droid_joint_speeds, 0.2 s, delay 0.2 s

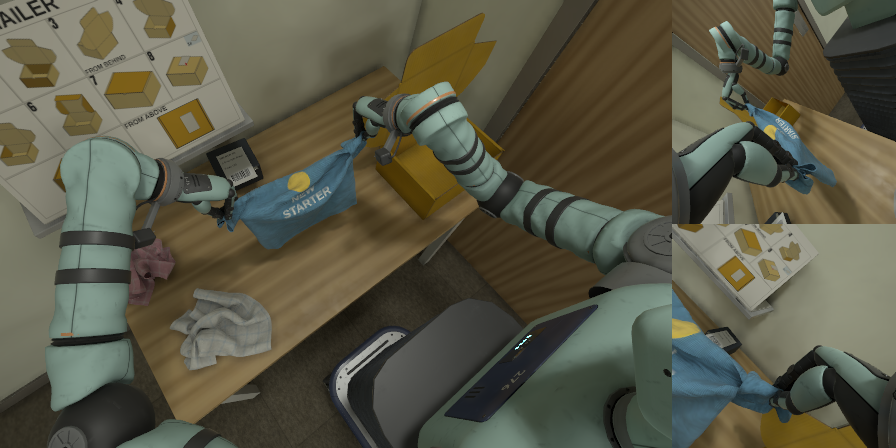R joints 45 18 -17 116 60 -135 84, 512 -126 360, 18 0 -98, 98 -1 18, 0, tips 11 31 105, 18 39 104, 4 41 105. L joints 71 51 -49 74 145 -105 -30, 514 173 360, 0 0 -100, 18 98 0, 0, tips 12 -33 105, 18 -43 106, 3 -40 106. Torso joints 356. Base. Camera 196 194 897, 32 -28 -91, -60 -80 3

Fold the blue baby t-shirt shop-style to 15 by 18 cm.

[0.00, 0.00, 0.00, 0.00, 0.00, 0.00, 0.00, 1.00, 0.000, 0.000, 0.000, 0.000, 0.000, 0.000, 0.000, 0.000, 0.000, 0.00, 0.00, 0.00, 0.00, 0.00, 0.00, 0.00, 1.00, 0.000, 0.000, 0.000, 0.000, 0.000, 0.000, 0.000, 0.000, 0.000, 0.000, 0.000, 0.000, 0.00]
